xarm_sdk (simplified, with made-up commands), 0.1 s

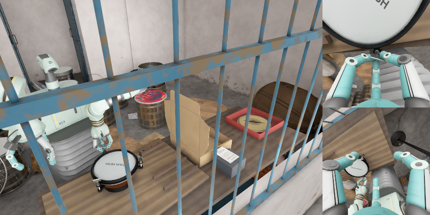R 560 -277 405, 0 1 -100, -94 -34 -1, 91, tips 0 -54 146, 47 27 147, -47 26 147. L 372 38 149, 0 -1 -100, 16 -99 1, 12, tips 0 18 147, 7 -11 144, -10 -6 145. Base. Camera 1201 -371 822, -61 65 -46, 75 66 -6
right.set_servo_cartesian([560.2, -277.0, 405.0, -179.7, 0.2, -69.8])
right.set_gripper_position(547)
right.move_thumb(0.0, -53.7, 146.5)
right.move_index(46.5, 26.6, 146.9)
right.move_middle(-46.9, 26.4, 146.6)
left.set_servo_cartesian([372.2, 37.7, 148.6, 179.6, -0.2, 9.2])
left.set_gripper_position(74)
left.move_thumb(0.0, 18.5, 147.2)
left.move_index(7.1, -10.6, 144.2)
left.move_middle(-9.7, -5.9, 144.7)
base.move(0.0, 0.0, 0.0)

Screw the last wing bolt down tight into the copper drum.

right.set_servo_cartesian([559.9, -276.8, 405.3, -179.6, 0.2, -69.8])
right.set_gripper_position(549)
right.move_thumb(0.0, -53.8, 146.5)
right.move_index(47.0, 26.6, 146.8)
right.move_middle(-46.7, 26.2, 146.6)
left.set_servo_cartesian([371.7, 38.8, 147.5, 180.3, 0.1, 2.7])
left.set_gripper_position(66)
left.move_thumb(0.0, 14.5, 145.2)
left.move_index(12.1, -7.6, 145.2)
left.move_middle(-10.9, -6.1, 144.7)
base.move(-0.1, 0.0, 0.0)
